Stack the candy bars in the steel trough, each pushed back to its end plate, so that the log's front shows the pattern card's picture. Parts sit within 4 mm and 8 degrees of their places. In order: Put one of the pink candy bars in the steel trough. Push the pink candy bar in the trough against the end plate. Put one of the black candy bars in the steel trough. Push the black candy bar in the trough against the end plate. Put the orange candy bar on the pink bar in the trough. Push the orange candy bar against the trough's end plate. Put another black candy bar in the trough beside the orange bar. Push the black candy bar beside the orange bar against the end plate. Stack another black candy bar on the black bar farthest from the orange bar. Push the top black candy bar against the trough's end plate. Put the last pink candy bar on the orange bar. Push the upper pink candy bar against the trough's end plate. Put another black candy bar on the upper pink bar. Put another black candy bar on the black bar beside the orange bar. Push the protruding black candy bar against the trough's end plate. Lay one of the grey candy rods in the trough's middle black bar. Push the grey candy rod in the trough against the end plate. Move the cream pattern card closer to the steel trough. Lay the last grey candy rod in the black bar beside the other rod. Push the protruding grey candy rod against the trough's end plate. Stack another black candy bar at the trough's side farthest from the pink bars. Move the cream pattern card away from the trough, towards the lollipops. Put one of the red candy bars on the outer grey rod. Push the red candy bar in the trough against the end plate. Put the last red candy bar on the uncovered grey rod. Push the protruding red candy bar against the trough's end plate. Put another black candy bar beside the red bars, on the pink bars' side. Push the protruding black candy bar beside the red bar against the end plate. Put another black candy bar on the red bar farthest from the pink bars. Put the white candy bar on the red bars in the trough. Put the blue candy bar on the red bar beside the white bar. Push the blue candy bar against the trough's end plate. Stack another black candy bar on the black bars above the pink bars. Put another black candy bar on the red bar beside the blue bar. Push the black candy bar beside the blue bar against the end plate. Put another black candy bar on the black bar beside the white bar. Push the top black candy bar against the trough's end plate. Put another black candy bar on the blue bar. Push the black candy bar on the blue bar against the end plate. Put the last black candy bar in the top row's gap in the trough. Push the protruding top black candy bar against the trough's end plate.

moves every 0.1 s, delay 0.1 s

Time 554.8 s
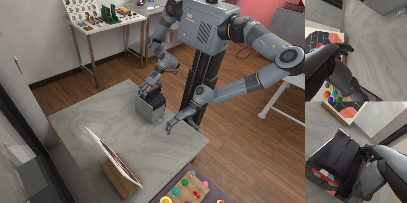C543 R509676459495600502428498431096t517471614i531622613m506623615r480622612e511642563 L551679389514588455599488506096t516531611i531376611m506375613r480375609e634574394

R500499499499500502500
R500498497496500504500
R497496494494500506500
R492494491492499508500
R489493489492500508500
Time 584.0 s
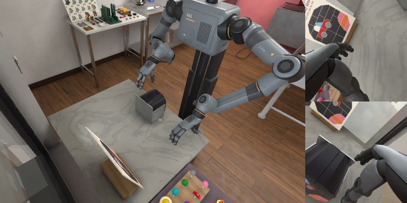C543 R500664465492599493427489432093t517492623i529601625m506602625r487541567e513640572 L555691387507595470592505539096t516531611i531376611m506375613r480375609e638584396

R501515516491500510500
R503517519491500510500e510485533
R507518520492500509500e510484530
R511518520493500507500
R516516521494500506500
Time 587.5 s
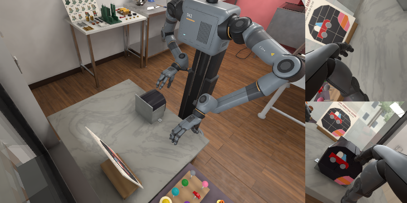C543 R530677477468590470435456438092t517492623i529601625m506601625r487541567e536635592 L555691387507595470592506539096t516531611i531376611m506375613r480375609e638584396

R499501501
R493503507501502498500
R484505514502503496500
R475506519502504496500e486487514
R469507521502505495500
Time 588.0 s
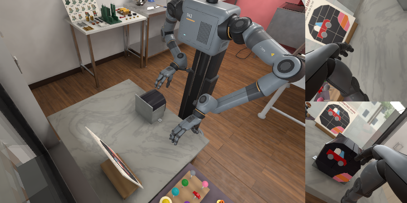C543 R526678479471591472432459439093t517492623i529601625m506601625r487541567e535633594 L555691387507595470592506539096t516531611i531376611m506375613r480375609e638584396

R460506520502506493500
R455505519502507493500
R452504516502507493500e480486508
R452504512502507493500e478489504
R453503509502507493500e480492500
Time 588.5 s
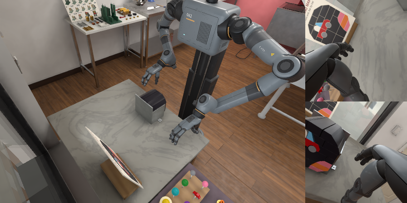C543 R504682490480595478421471446093t517492623i529601625m506601625r487541567e525624601 L555691387507595470592505539096t516531611i531376611m506375613r480375609e638584396

R455503507502507493500e481493498
R458503506503507493500
R460504506502507493500
R460504506502508492500
R462505507502508491500
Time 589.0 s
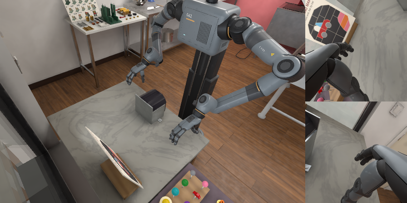C543 R480684494491598484411485456093t517492623i529601625m506601625r487541567e515620600 L555691387507595470592505539096t516531611i531376611m506375613r480375609e638584396

R465505508501508491500e482493495
R470504509501507492500
R476503509501506493500
R482503508500506494500
R490502505
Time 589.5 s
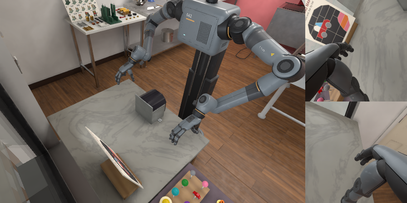C543 R463687499506599487405501469093t517492623i529601625m506601625r487541567e506617598 L555691387507595470592505539096t516531611i531376611m506375613r480375609e638584396

R497500502
hold
hold
hold
hold
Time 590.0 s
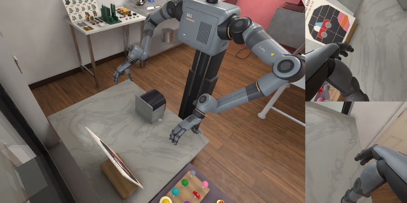C543 R460687500508599486404503472093t517492623i529601625m506601625r487541567e505616598 L555691387507595470592505539096t516531611i531376611m506375613r480375609e638584396

hold
hold
hold
hold
hold
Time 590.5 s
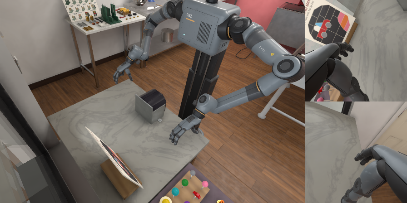C543 R460687500508599486404503472093t517492623i529601625m506601625r487541567e506616598 L555691387507595470592505539096t516531611i531376611m506375613r480375609e638584396

done
